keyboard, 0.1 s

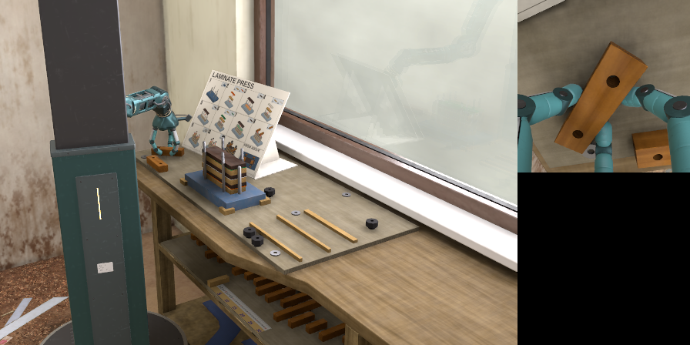R -353 889 2457, 0 100 1, -19 1 -98, 41, tips 0 -33 153, 23 13 151, -23 13 151. Base. Camera 926, 0 37 93, 100 0 0

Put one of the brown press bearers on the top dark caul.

> r7 x15
